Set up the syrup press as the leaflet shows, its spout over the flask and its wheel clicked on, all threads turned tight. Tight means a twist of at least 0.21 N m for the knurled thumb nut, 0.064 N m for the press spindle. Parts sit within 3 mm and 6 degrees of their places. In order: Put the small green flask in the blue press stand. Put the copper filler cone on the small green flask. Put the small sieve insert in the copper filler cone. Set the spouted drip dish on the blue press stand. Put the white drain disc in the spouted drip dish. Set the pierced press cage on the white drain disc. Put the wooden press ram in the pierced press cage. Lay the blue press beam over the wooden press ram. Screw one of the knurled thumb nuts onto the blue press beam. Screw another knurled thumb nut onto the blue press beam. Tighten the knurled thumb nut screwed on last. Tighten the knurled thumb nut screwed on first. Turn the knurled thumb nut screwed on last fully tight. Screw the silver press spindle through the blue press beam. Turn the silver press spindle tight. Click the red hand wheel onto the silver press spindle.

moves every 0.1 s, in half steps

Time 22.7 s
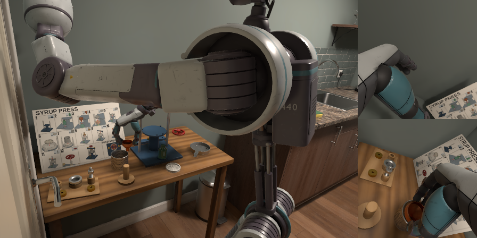C521 R452635508499600501400499492044t522521653i530586655m505585654e576585566 L372520518500600500556500417119t521514652i530370654m506370654e419546422

R599500563499478498500e616440539
R599502563499478498500e613434533
R599504566499478498500
R599506566497478497500
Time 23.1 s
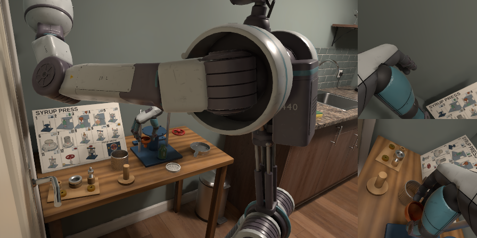C521 R473635520499600501403499476044t522521653i530586655m505585654e599573573 L372520518500600500556500417119t521514652i530370654m506370654e419546422

R596506568497484497500
R592508569499490498500
R579512564
R562512555
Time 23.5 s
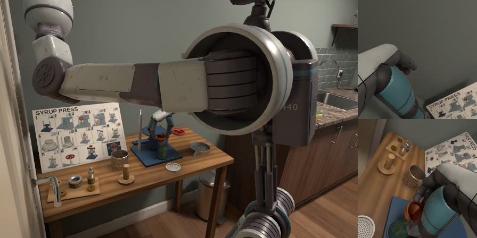C521 R490637534499600500405499470044t522521653i530586655m505585654e620561573 L372520518500600500556500417119t521514652i530370654m506370654e419546422

R534506534
R512504514
hold
hold
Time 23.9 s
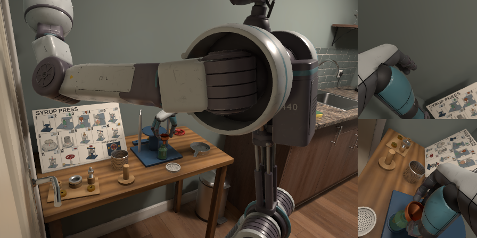C521 R493638537500600500405500470044t522521653i530586655m505585654e625558573 L372521518500600500556500417119t521514652i530370654m506370654e419546422

hold
R499500498
R497504497
R493506495
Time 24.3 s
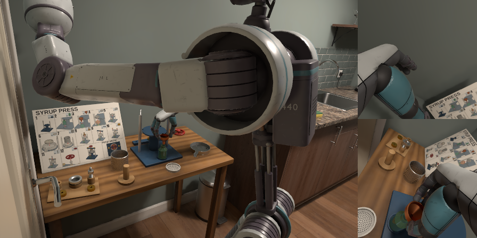C521 R492638536500600500405500470044t522521653i530586655m505585654e624559573 L372520518500600500556500417119t521514652i530370654m506370654e419546422

R493506495
R495506497
R499510498
R500510500
